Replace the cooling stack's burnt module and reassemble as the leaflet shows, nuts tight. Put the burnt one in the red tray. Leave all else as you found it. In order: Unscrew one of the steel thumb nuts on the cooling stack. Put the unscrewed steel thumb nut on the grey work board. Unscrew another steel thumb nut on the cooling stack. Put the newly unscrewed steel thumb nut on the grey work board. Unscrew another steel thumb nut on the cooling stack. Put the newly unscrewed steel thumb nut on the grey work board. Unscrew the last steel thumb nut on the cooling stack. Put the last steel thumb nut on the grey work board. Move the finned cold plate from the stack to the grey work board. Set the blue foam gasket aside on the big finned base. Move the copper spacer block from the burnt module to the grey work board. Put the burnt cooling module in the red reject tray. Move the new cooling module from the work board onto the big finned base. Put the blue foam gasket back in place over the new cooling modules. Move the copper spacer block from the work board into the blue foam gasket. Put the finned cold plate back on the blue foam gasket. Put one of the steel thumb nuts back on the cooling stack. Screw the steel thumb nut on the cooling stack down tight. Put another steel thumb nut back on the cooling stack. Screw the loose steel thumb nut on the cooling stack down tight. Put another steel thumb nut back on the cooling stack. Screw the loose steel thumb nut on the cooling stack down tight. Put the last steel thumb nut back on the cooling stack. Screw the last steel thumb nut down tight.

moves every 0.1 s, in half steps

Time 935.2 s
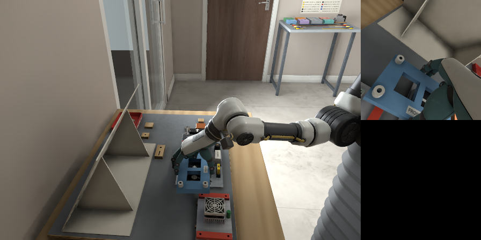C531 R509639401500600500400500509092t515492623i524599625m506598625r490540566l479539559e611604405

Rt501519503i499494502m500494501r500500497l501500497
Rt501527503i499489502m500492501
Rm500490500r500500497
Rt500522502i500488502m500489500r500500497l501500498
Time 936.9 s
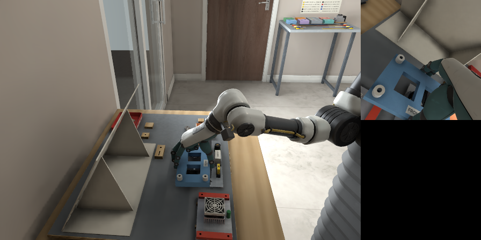C531 R509633401500600500400500509091t515493624i524600625m506600625r490542556l478542551e610603404

R502454502
R503462505
R506478519500500502500
R507490533498500502500
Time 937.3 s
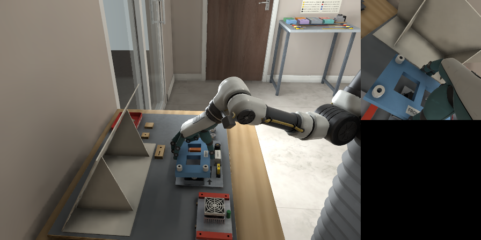C531 R509625403500600500400500509091t515493624i524600625m507600625r490543556l478542551e609602405

R507496547496500503500
R507496556496500503500
R509496565496500503500
R510496571497500505500
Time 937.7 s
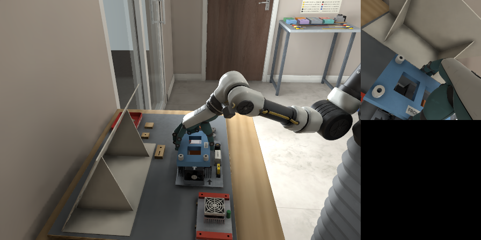C531 R510625415498600497400498509091t515493624i524600625m507600625r490543556l478542551e610605417

R510496571497500505500
R511498565496502503500
R509496557496502503500
R507496547
